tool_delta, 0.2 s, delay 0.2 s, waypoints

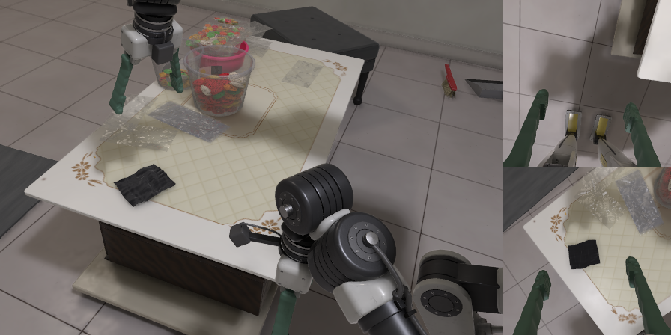R -178 446 752, -18 96 21, 75 -1 66, 124. L 105 613 386, 1 100 -1, 37 0 93, 124. Camera 1097, 4 64 77, 100 -7 0

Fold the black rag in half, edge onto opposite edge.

R490499537500501500500 L500500538500501500500
